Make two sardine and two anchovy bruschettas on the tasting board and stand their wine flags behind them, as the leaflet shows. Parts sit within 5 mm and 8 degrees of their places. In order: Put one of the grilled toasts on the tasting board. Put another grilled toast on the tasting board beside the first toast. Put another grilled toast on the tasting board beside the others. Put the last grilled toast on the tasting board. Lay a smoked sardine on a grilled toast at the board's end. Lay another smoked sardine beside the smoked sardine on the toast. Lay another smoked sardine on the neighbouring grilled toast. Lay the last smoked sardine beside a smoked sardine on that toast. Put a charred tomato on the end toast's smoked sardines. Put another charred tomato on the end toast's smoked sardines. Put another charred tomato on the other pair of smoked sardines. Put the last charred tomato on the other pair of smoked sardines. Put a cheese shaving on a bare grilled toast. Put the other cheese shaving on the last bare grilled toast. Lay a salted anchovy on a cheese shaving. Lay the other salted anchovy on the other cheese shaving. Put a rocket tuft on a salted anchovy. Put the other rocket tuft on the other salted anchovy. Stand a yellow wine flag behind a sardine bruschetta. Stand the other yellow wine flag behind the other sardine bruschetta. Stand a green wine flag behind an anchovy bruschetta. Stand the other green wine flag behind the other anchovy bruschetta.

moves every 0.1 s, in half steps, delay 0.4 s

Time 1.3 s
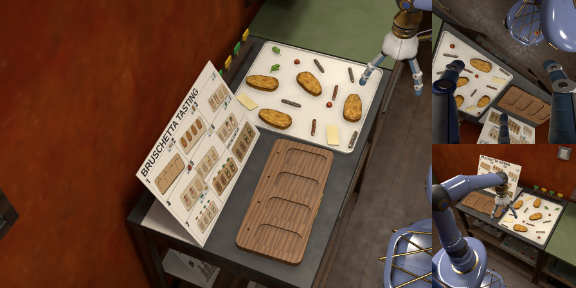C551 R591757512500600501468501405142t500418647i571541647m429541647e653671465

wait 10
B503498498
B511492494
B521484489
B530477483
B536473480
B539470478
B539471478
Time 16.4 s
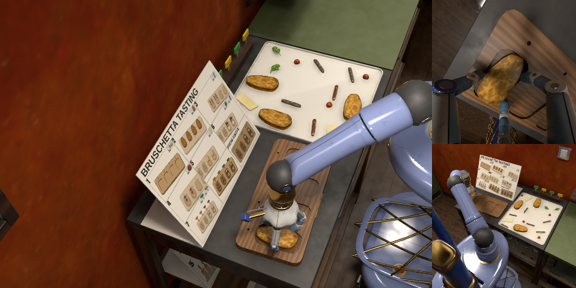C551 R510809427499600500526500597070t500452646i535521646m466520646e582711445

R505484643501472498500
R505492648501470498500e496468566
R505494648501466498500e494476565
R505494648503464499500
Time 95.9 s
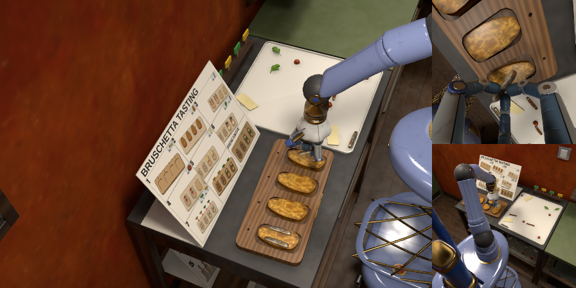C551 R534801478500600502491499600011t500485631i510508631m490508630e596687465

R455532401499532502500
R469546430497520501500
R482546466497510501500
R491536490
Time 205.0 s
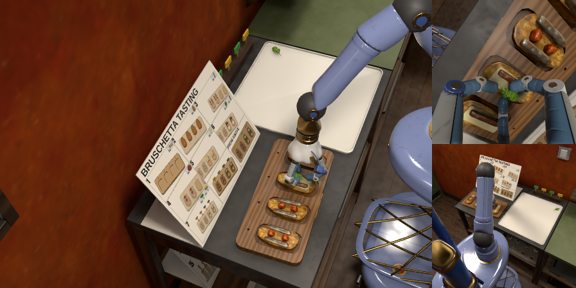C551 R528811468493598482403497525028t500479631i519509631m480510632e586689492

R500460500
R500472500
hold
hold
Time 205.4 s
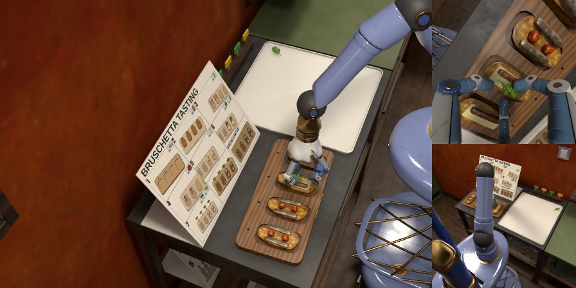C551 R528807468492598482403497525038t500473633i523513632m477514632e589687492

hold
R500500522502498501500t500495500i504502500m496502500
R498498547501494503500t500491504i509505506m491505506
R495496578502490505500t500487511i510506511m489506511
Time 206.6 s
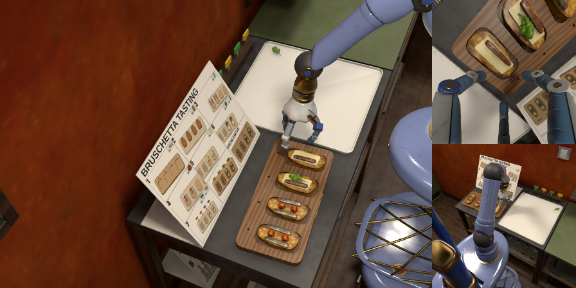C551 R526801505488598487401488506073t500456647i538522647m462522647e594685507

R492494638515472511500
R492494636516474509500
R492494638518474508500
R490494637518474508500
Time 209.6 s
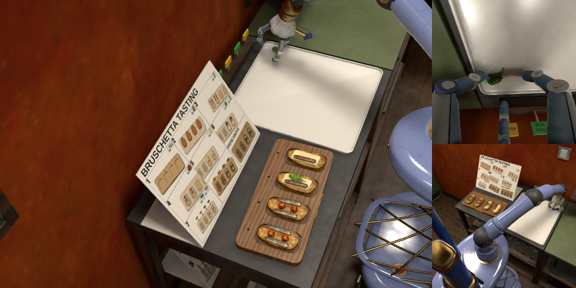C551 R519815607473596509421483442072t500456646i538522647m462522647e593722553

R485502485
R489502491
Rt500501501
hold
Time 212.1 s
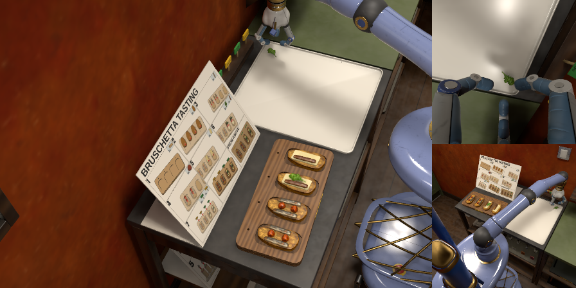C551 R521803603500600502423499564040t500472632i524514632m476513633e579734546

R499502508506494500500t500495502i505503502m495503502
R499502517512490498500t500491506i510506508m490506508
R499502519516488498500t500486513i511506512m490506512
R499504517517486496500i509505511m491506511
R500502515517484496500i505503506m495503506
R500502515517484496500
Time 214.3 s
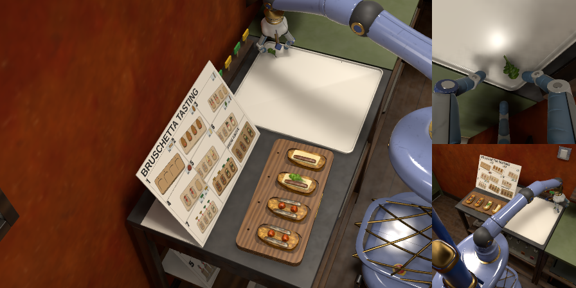C551 R521815616503595530409491541072t500456646i538522646m462522646e577736544

R523498492t500498501
R523500492
R523500492
R522498494
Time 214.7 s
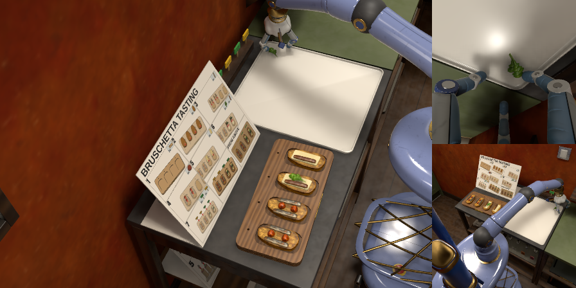C551 R524814616503595530409490541071t500457646i538522646m462522646e578730543

R517498496501498498500t500497500
hold
hold
hold
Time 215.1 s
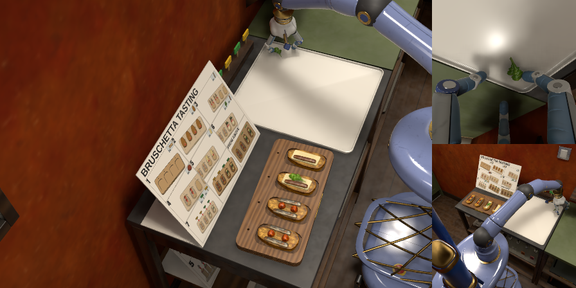C551 R529814614503595530409490541071t500457647i538522646m462522646e580724541

Rt500497500
R502488501t500504494i495497493m505497493
R502472501t500509490i490494487m510494487
R499458493497510503500t500512488i490494488m510494488
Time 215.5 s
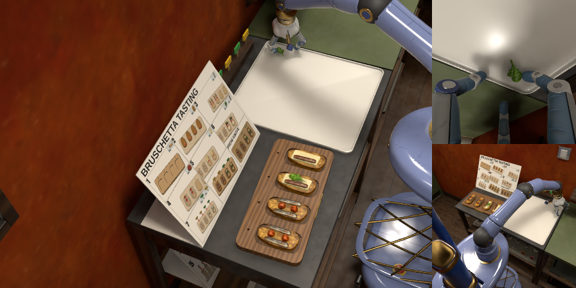C551 R530814614503595530409490541072t500457646i538522646m462522646e580723541

R494454482490528509500t500511492i494496495m506497495
R490460472483548515500t500503501i500499502m501500502
R488472467476566516500t500494505i500500499m500500499
R489484465472572514500t500496500i499499498m501499498
R490494467474568511500t500503495m501499497
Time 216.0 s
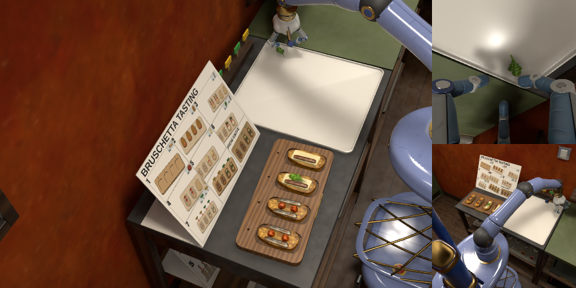C551 R530807612503596527414489549046t500469634i527516634m473515634e581719540

R492496473478556506500t500506495i497499499m502499499
R492500477483542504500m502499499
R494500484490524502500
R498500490496510500500t500501500
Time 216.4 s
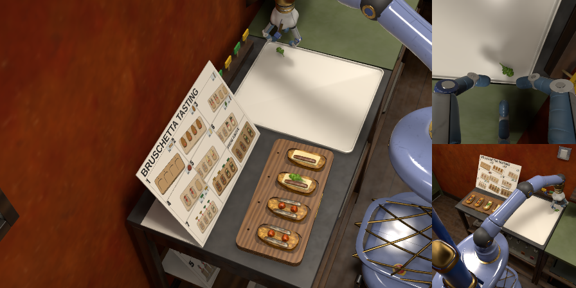C551 R527803605501600509447493585046t500467635i526515633m474515633e581721542

Rt500502500
Rt500501500
hold
hold
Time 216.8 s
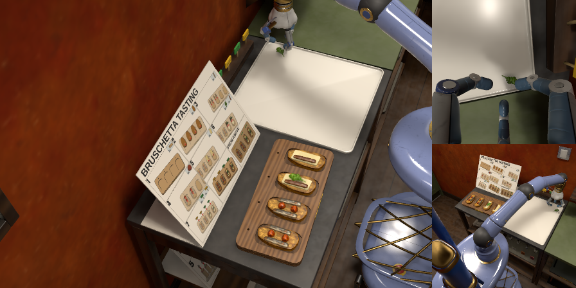C551 R526803601501600501466499594041t500471633i524514633m476514632e581724543

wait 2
R497500507503514503500t500495501i505502501m495503502
R492502514507526509500t500491506i510505508m491506509
R490502518508536512500t500486513i511506512m490506512
R490502518510542513500i509505511m491505511
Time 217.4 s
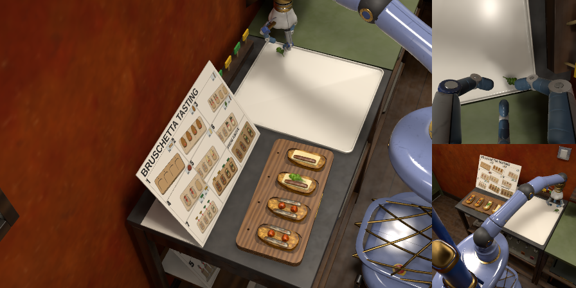C551 R526803601501600501466499594040t500472633i524514633m476514632e581724543

R490502519509544515500i505503506m495503506
R490502518508544517500
R491504516507542518500
R489504515507542518500t500498500
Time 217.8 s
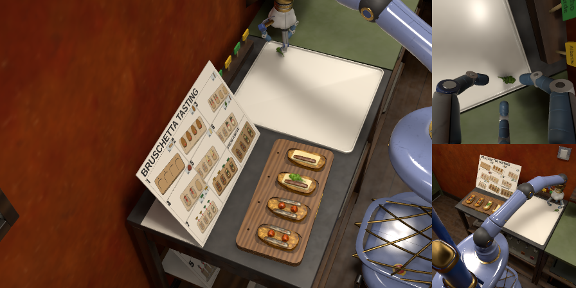C551 R524804605494600507491492599067t500459644i536521644m464521644e581722541

R488504519507542520500
R489510521505540519500
R490526519503526512500
R489542517502510505500
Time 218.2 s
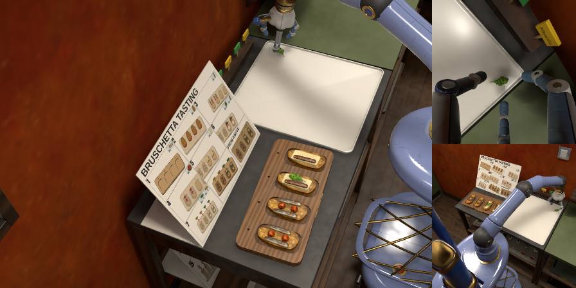C551 R521805609484597517527488595072t500457646i538522646m462522647e581718539

R492542509
R497530503500500500500
R497518492
R494514484
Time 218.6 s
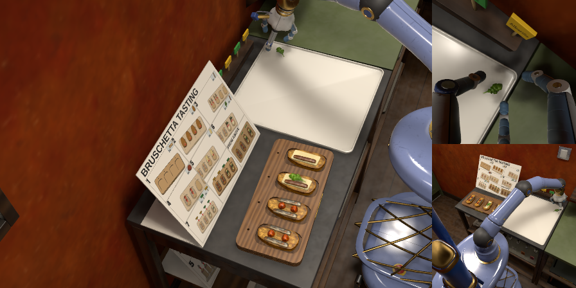C551 R519810613480596522543489590072t500456646i538522646m462522647e580721540

R492508479
R492504479
R490502478
R491502481m498498500
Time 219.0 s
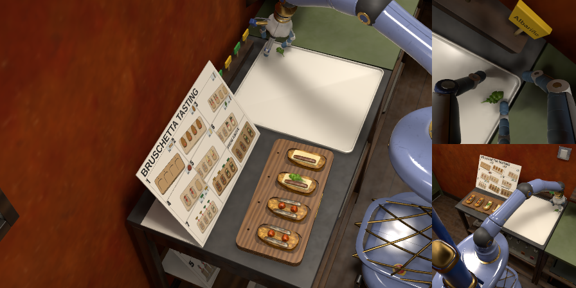C551 R517815611480596522543489590072t500456646i538522646m463523646e578723540

R495502487m497497500
hold
Rm497497501
hold
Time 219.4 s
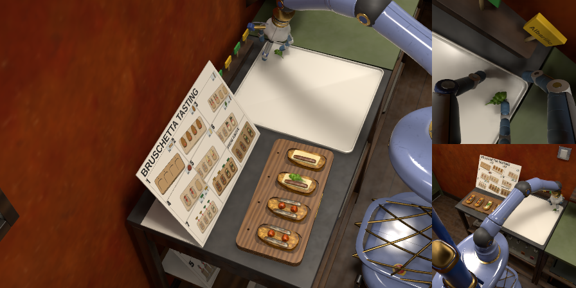C551 R516815607480596522543488590072t500456646i538522646m464524646e577722537

Rm497498501
R500498500t500503497i498499497m500497497
R500482500t500507492i493496490m506495490
R503462499500496500500t500511489i490494487m510495487
R508454497501476492500t500511490i490495490m510495490
R513458495501452483500t500507497i500500501m500500501
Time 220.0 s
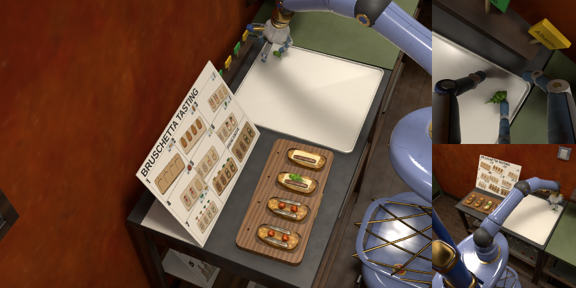C551 R516815607480596522543488590071t500456646i538522646m463522646e577722537

R516470494499430476500t500500502i498499502m502499502
R519480491498418473500t500495503i498499498m502499498
R519488491496410472500t500498497i498499496m502499496
R520492489493410475500t500503495
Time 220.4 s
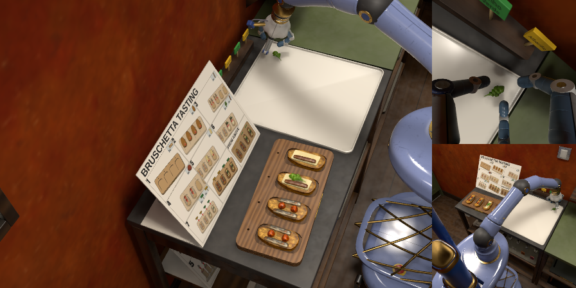C551 R517807606482596520531486594046t500469634i527516634m473515634e579718537

R522494490492416479500t500505496i498499499m502499499
R522496490492426483500
R517498492492446488500t500502500
R512500492494464493500
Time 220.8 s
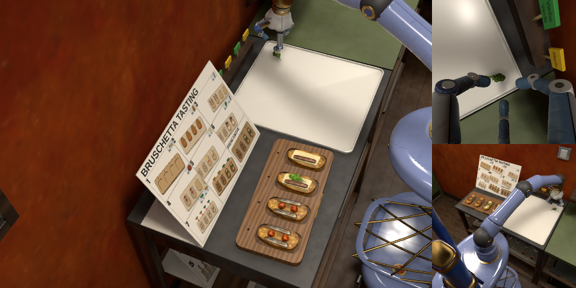C551 R521804604492599510470488595046t500467635i526515633m474515633e581721541

R508502497497480497500t500501500
hold
hold
hold
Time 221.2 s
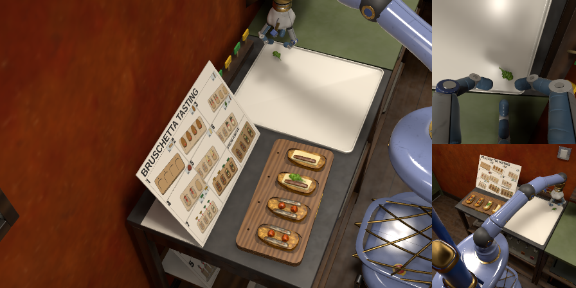C551 R525803602500600502429498570040t500472633i524514633m476514633e582724544

hold
hold
hold
R497522501500504500500
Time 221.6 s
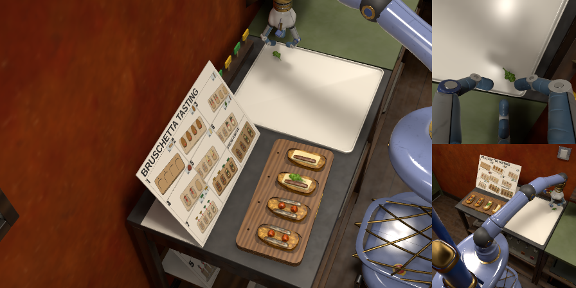C551 R525803601500600501425499566039t500472632i524514633m476514633e582724544

R495546502500510500500
R492568503500512500500
R495574502500510500500
R499560502
R499540502
R500518500
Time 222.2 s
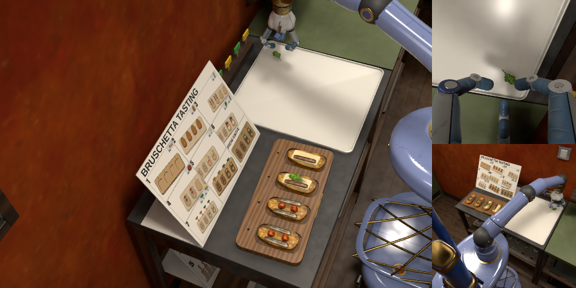C551 R524812602501600501429500570039t500472632i524514633m476514633e580730545

hold
hold
Rt500505500i496497500m504498500
Rt500510500
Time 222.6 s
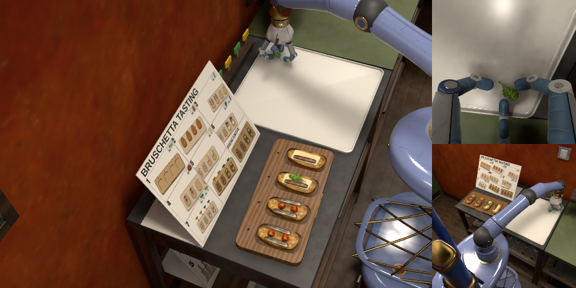C551 R524821602501600501430500572039t500472632i523514632m476513632e579735546

Rt500504500
R500504500t500502501i496498501m504498501
Rt500501501i501501501m499500501
hold
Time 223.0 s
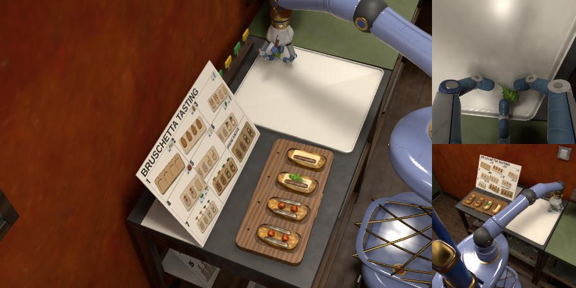C551 R524821602501600501430500572032t500477632i521512632m479512632e579735546

Rt500499499i498500499m502499499
Rt500500499i495498498m505498498
Rt500501499i494497498m506497498
hold
R500500500
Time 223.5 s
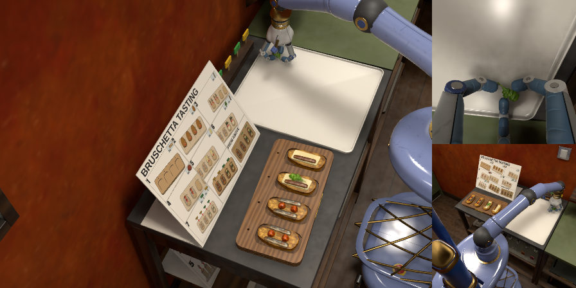C551 R524821602501600501430500572028t500480632i520511632m480512632e579735546

R501492498
R503482499
R500474500
R500478500
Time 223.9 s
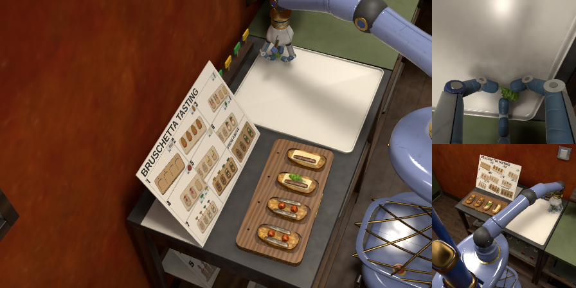C551 R524821602501600501430499572026t500481631i519509632m480511632e579735546

hold
hold
hold
R501482498
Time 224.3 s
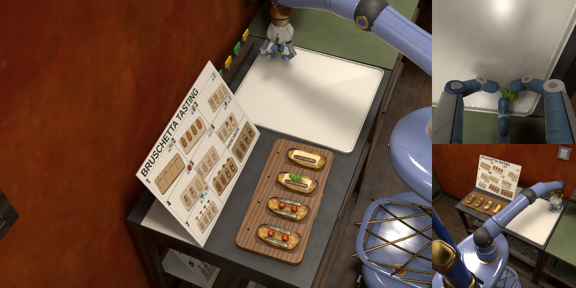C551 R524817602501600501430500572026t500481631i519509632m480510633e580733546

R501462492
R505444474497496501500
R506438450497492501500
R509446421496490500500
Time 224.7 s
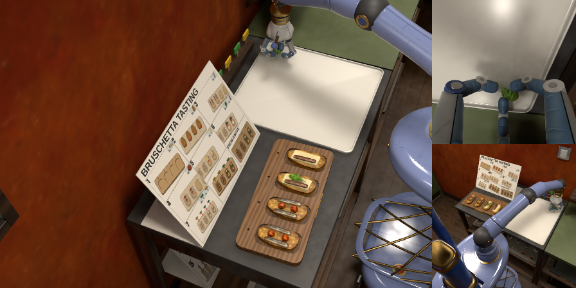C551 R524816602501600501430500572026t500481631i519509632m480510633e580732546

R513462397495488502500
R515480383493484501500
R516492381493482501500
R514498380493482501500
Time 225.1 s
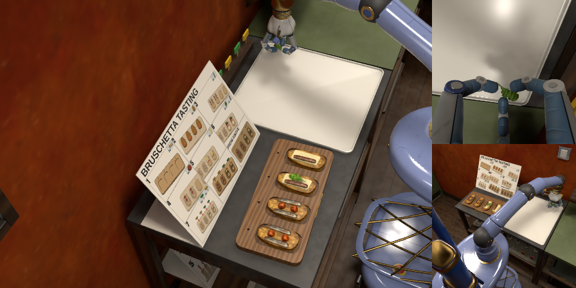C551 R525805595500600500428500569026t500481631i518509632m480510633e583716540

R514500380492482503500
R515500378492482503500
R514500380492480503500
R513500382492480503500
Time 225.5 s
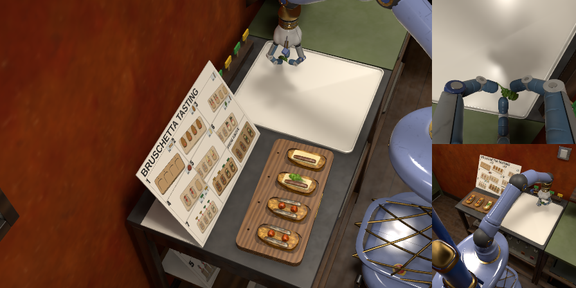C551 R528801571498600496420500560026t500481632i518509632m480510633e588699528

R515500383492480503500
R515500383492482503500
R514500380492482503500
R514500380492484503500
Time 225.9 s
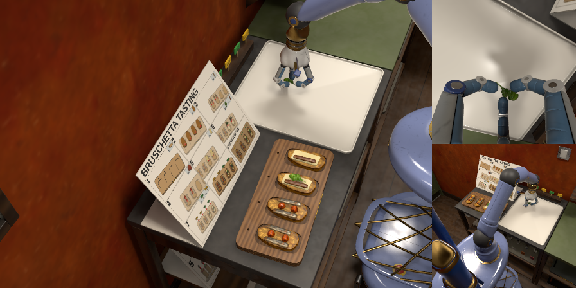C551 R530801545495600491413500549026t500481632i518509632m480510633e593690519

R515500383494484504500
R515504383494486504500
R514512389494488504500
R510526411495490502500
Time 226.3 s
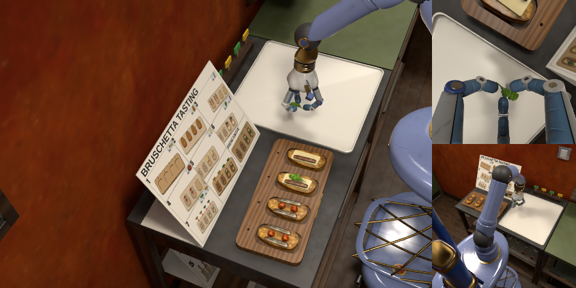C551 R533801520494599486407500537026t500481632i518509632m480510633e596685511

R508536436497494501500
R503536467
R503530488
R500518500
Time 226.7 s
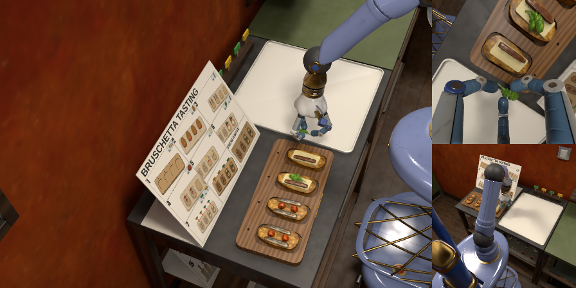C551 R536803496492598482404498528026t500481632i518509632m480510633e596683504

R499508502
hold
hold
hold
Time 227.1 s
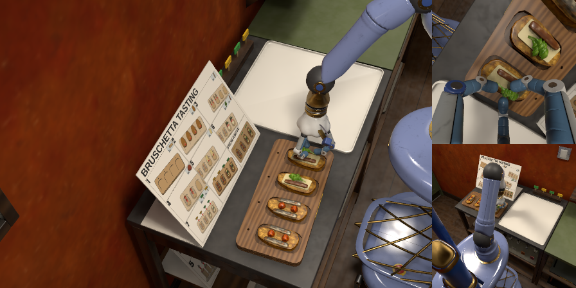C551 R536811489493598481403498526026t500481631i518509632m480510633e592686504

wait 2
Rt500500499i496500498m505499497
R500502500t500497500i500502499m502501498
Rt500494501i503504501m498503500
R500498500t500494501i504504501m497503500
R502488501t500496501i504503501m497502500
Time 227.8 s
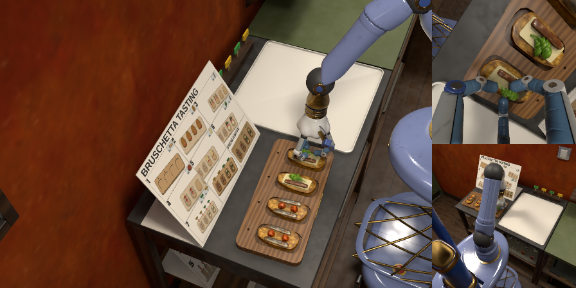C551 R536811489492598481404498526026t500481631i518509631m480510633e592686504

R499474502
R493454512502500501500
R485438526
R464440559505502504500
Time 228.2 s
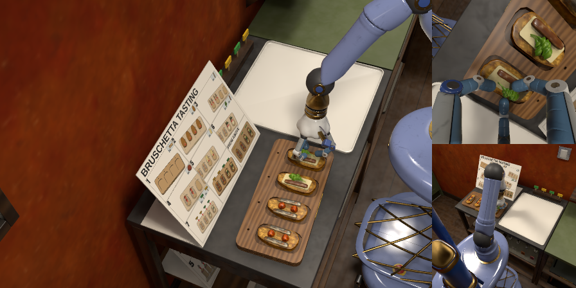C551 R536811489492598481404498526034t500475632i521512632m478513633e593686504

R442456591508506506500
R429476611510508507500
R427492617512508507500
R426500619513508510500
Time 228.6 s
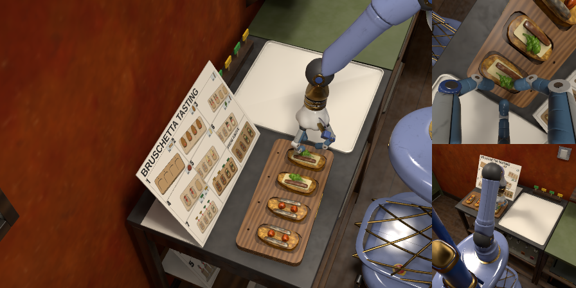C551 R534800493492598482404496526038t500474633i523513632m477513632e598682504

R425502620515508511500
R425502620515510511500
R426504619514510513500
R426504619514508513500
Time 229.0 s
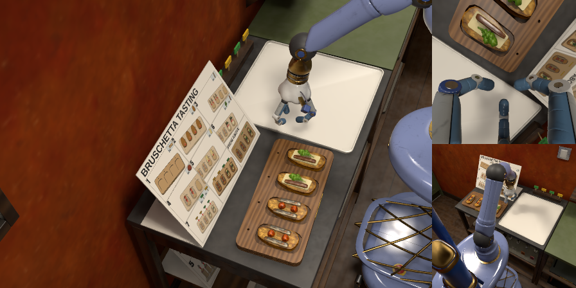C551 R520796517486599490405490531038t500474633i523513632m477513632e592688510

R425504620514508513500
R424504618514510513500
R424504618512508512500
R428502613511506511500
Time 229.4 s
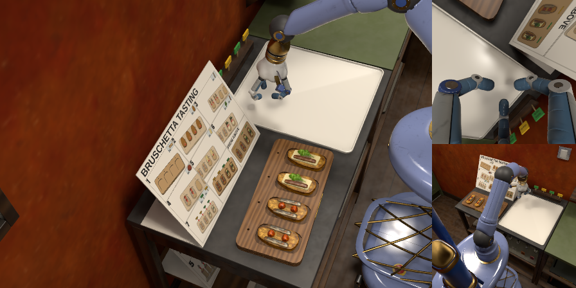C551 R504796543479598501409480535038t500474633i523513632m477513632e583698518

R436504601509506510500
R450504577508504508500
R465504552506502507500
R479502528505502504500
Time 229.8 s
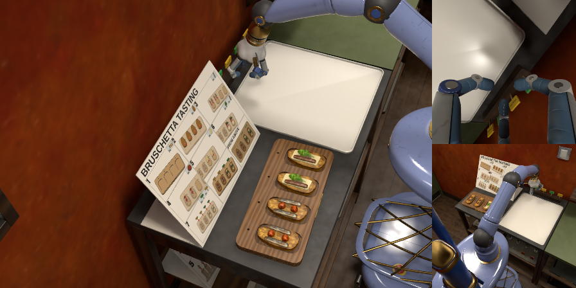C551 R487797571473596511412471538038t500474633i523513632m477513632e574716527

hold
hold
hold
hold
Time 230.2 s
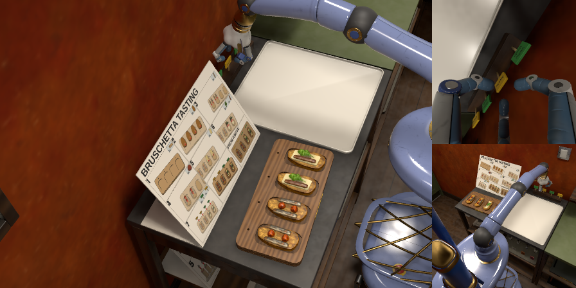C551 R480797582470594515414467539038t500474633i523513632m477513632e568735532

hold
hold
R498518504501500503500t500501500i499499500m501500500
R498538506t500503499i497498499m503498499
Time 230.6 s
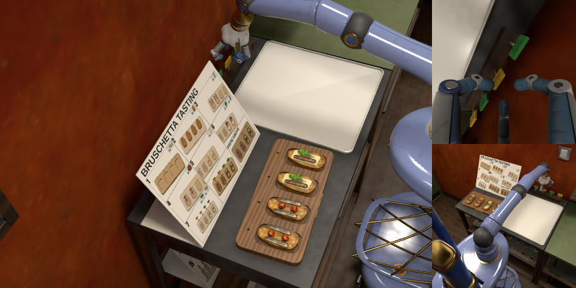C551 R479797583470594516415466539038t500474633i523513632m477513632e568735532

R498544504501500503500t500503500i498499500m502499500
R499536502t500501500i499500500
R500518500t500502499i497498498m503498498
R500506500t500499500i499500500m501500500
Rt500501499i497498499m503498499
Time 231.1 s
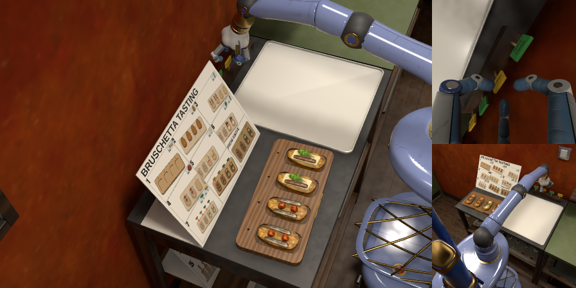C551 R479802584469594516415465539034t500475632i522512632m478513632e568736532

Rt500500501i500500501m500500501
Rt500501500i499499500m501499500
Rt500504501i497499501m503498501
Ri497498501
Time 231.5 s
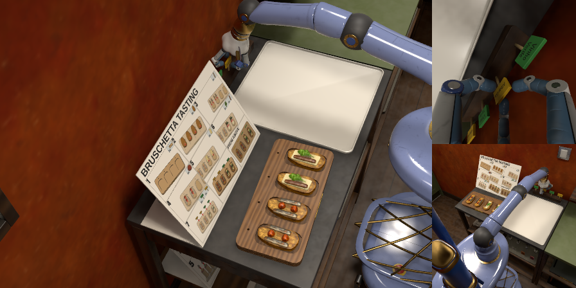C551 R479806584468593516415464539029t500477632i519511631m481511631e568737532

Rt500504501i497498501m504498501
Rt500504500i496498500m504498500
Rt500504500i496498500m504498500
Rt500504500i496498500m505497500
Rt500504500i496497500
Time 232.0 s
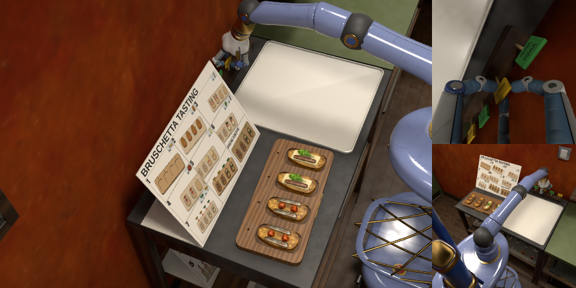C551 R479806584468593516415464539022t500481633i517510633m484509633e568737532

Rt500504500i496497500m504497500
Rt500499500i496497500m505497500
Rt500499499i495497499m505496499
Ri495497499m506496499
